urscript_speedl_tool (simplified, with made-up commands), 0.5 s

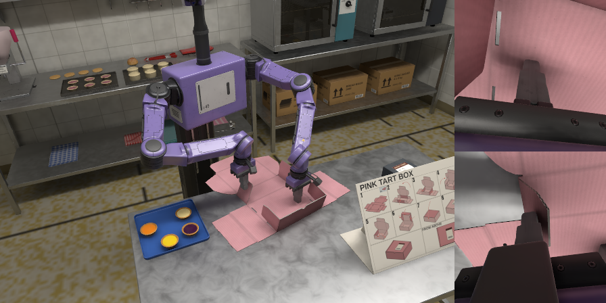R 9 925 1186, 0 100 0, 81 0 58, 0. L 226 983 1153, 0 100 0, -82 0 -57, 0. Base. Camera 1838, -4 54 84, 100 7 0

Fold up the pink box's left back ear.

right: speedl(in_tool([0.001, 0.018, 0.089, 0.00, 0.00, 0.00]), a=5)
right: rq_move(255)
left: speedl(in_tool([0.000, 0.000, 0.000, 0.00, 0.00, 0.00]), a=5)
left: rq_move(255)
set_base([0.000, 0.000, -0.002])
